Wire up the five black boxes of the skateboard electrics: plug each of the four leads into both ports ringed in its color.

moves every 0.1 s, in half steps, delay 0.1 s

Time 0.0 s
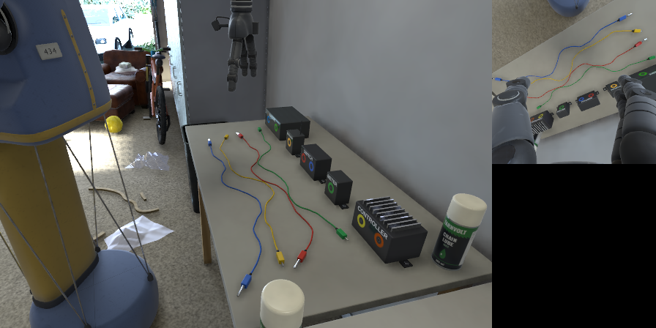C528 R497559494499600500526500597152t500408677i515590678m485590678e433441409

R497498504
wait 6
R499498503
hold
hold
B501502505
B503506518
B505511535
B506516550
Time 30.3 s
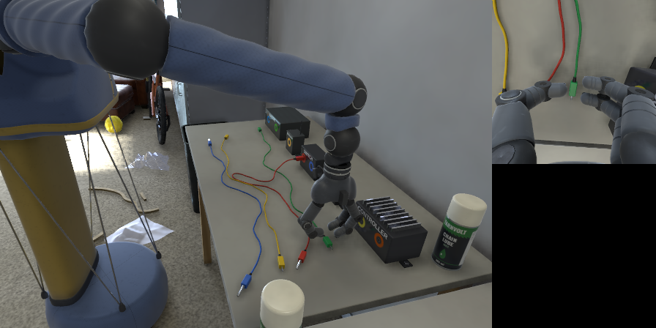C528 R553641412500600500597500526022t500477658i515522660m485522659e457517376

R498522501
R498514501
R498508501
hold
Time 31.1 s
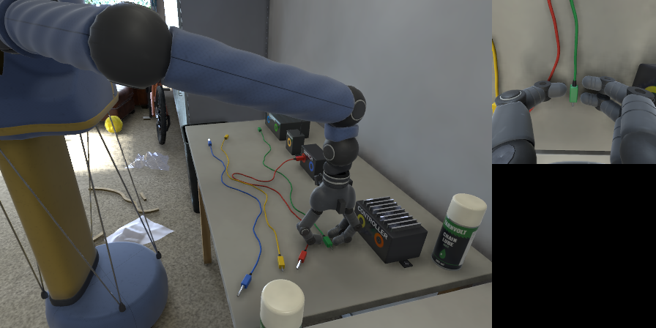C528 R553645411500600500597500523023t500477659i515522660m485522660e458519376

R498498501i500495500m500495500
Rt500503500i500495500m500495500
Rt500503500i500495500m500495500
Rt500503500i500495500m500495500
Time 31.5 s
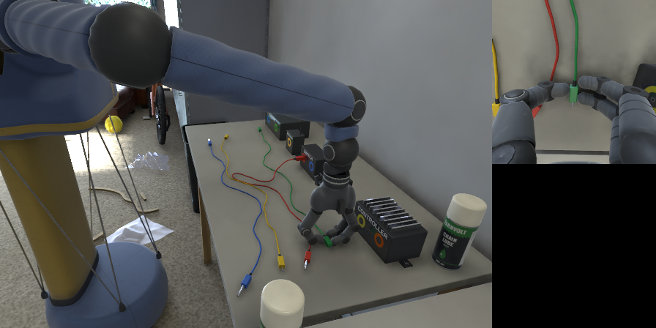C528 R553645411500600500597500523010t500482659i515515660m485515660e458519376

Rt500498500i500495500m500501500
Rt500501499i500499499m500498499
Rt500509495i500493496m500492496
Rt500516491i500489493m500487493
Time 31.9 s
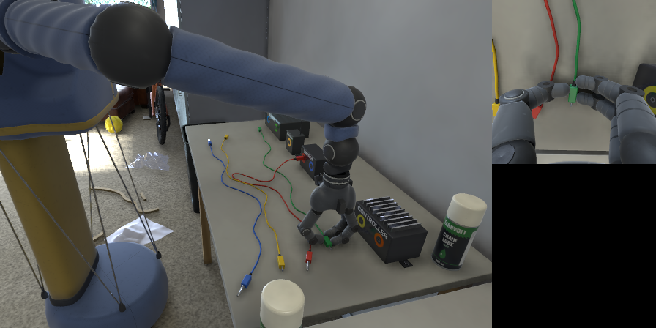C528 R553645411500600500597500523007t500483658i515512660m485514660e458519376

Rt500518489i500486492m500485492
Rt500517490
Rm500485492
Rm500484492
hold
R498494501
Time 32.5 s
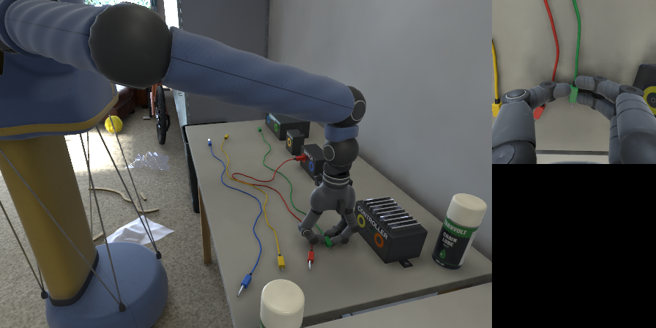C528 R553645411500600500597500523005t500485658i515511659m485514659e458519376

R498490501
R498480505500496500500
R496464513500490500500
R492450524500480500500e502474504
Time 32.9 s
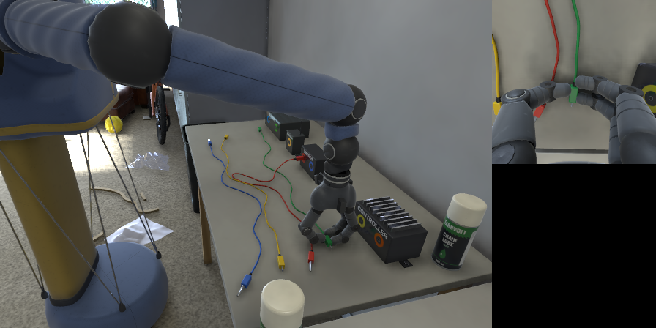C528 R553644412500600500597500524005t500485658i515511659m485514660e458518376

R490440537500468500500e507468510
R491440547498458501500e508466512
R491450552500450500500
R488472551498446501500
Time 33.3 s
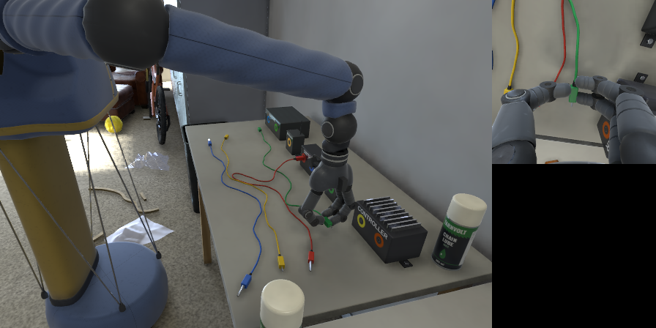C528 R552631420500600500587500549005t500485658i515511659m485514660e458510377

R491482549500444500500
R490492550500444500500
R491496547500444500500e518490522
R491496547500444500500e520484526
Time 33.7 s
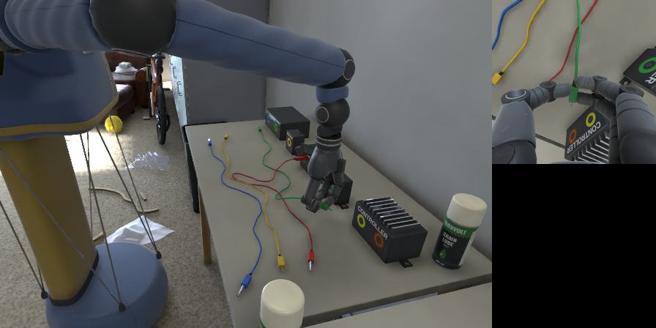C528 R550629430501600500560500580005t500485658i515511659m485514660e460507380

R491498547501446502500
R488500547501446502500
R490498546500446500500
R490498546500446500500
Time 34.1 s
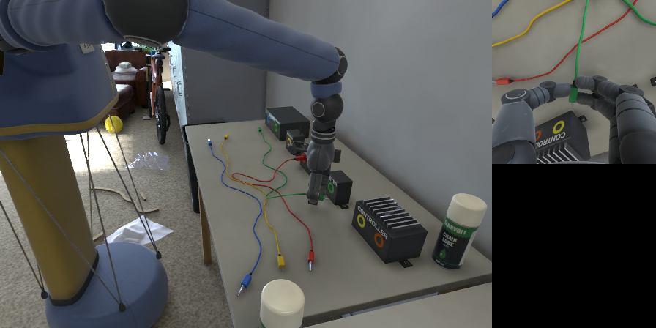C528 R549629439500600500528500596005t500485658i515511659m485514660e463504384

R492500547500448500500
R497504547500450500500e523496531
R503512546500458500500e524498533
R511518544500468500500e529508539
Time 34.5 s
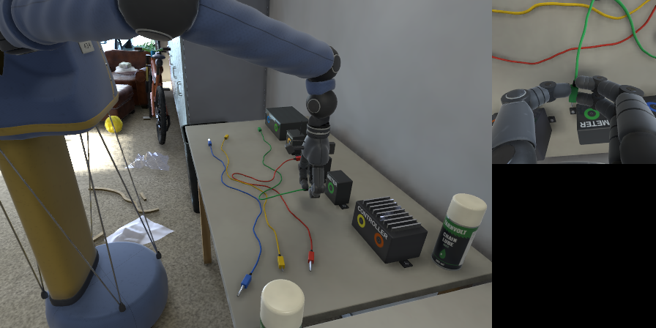C528 R548630449500600500485500599005t500485658i515511659m485514660e468502390

R515522535500478500500e528516537
R516520528500486500500e523516531
R512514519501492497500e515514521
R505508513501496497500
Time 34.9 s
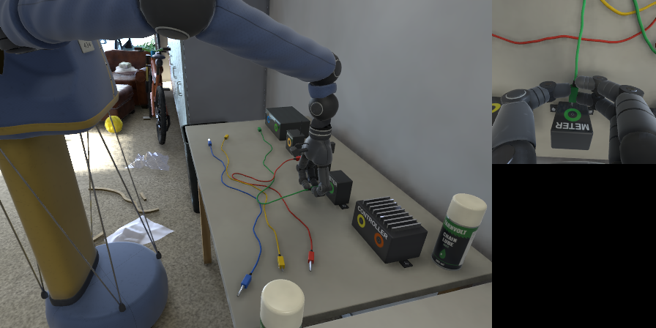C528 R552636456499600500470500595005t500485658i515511659m485514660e472504397

hold
hold
R498496501500500500500
hold
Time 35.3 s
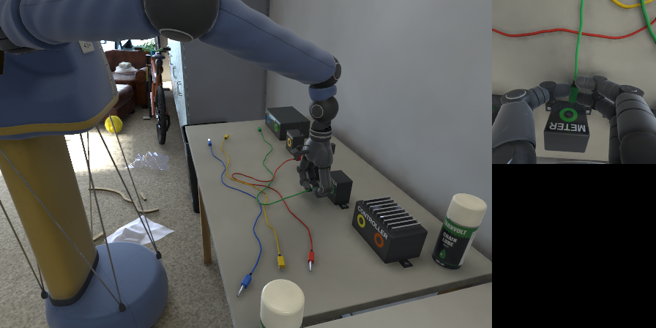C528 R552636457500600500469500595005t500485658i515511659m485514660e473504397

hold
hold
hold
R505494502498498501500
R512494501497498504500
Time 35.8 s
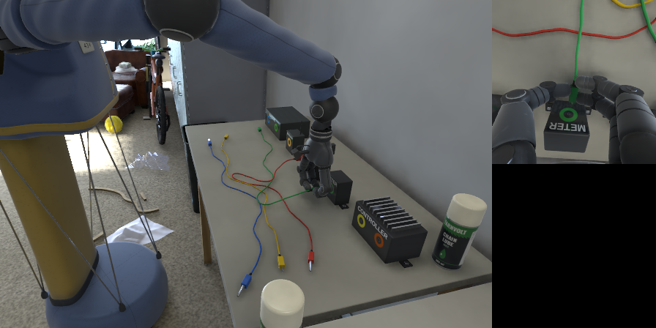C528 R552636457500600500468500595005t500485658i515511659m485514660e473504398

R515496503
R513498504499500503500
R511496503
R509494504
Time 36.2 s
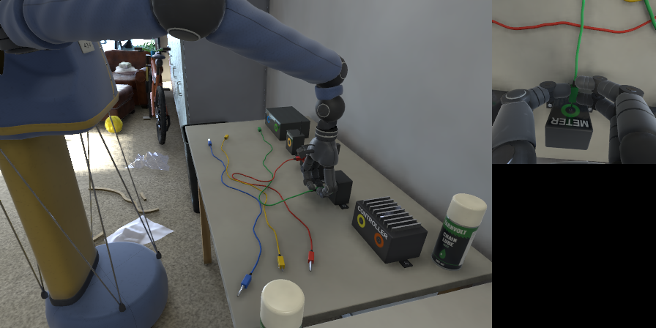C528 R556636457497600499468500595005t500485658i515511659m485514660e476505402

R507496505
R505496504
hold
R502498504
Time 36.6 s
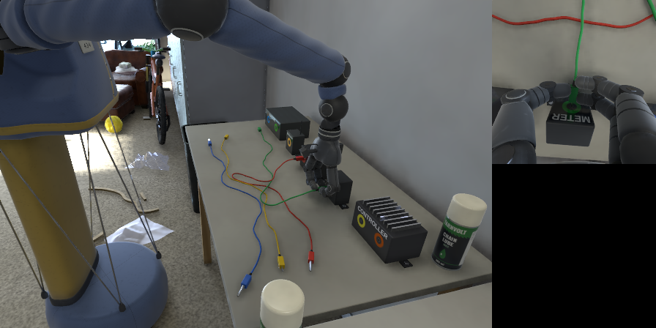C528 R557636457498600499468500595005t500485658i515511659m485514660e476505402

hold
hold
hold
R504498503
R507498505
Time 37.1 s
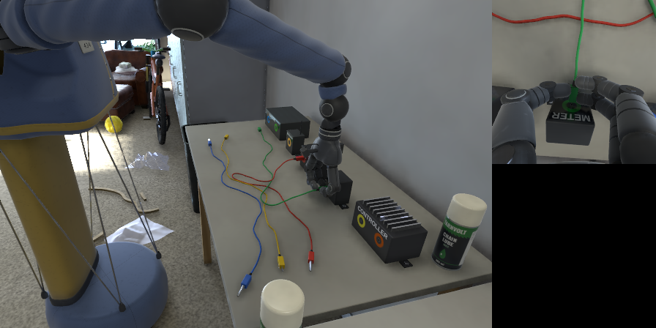C528 R558636457498600499468500595005t500485658i515511659m485514660e476505403

R510498506
R510498506
R513496507
R514496506
